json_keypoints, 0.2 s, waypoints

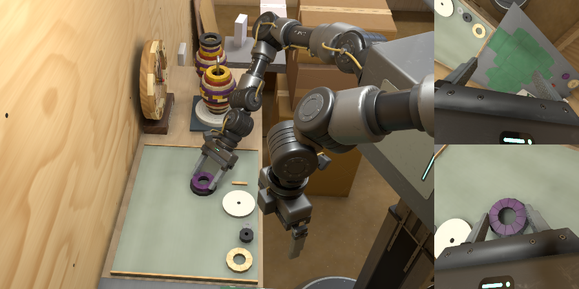R 445 -393 45, 66 26 -70, 36 -93 0, 70. L 454 59 396, 0 0 -100, 0 100 0, 110. Base. Camera 741 461 1091, -26 -66 -70, -93 37 0
{"right": {"points": [365.3, -423.7, 129.5, 428.2, -350.6, 45.0, 461.0, -434.8, 44.9]}, "left": {"points": [453.7, 59.4, 515.5, 453.6, 124.4, 395.6, 453.7, -5.6, 395.5]}, "base": [0.0, 0.0, 0.000]}

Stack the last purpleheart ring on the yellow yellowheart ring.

{"right": {"points": [363.4, -426.3, 148.3, 429.7, -362.0, 63.7, 455.7, -428.7, 63.7]}, "left": {"points": [453.7, 59.4, 515.5, 453.7, 124.5, 395.5, 453.8, -5.5, 395.5]}, "base": [-0.1, 0.0, 0.000]}
